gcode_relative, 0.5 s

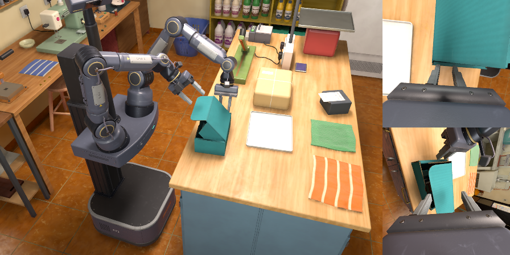R 431 34 1074, 70 9 -70, 70 9 71, 75. L 538 152 944, 5 -35 -94, -99 -13 0, 30. Base. Camera 840 -1112 1938, -27 71 -65, 94 34 -2

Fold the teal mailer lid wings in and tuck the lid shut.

T1 G91 G1 X39.3 Y5.9 Z21.5 A-2.9 B19.5 C-0.6 S74.6
T2 G91 G1 X0.0 Y0.0 Z0.0 A0.0 B0.0 C0.0 S30.2
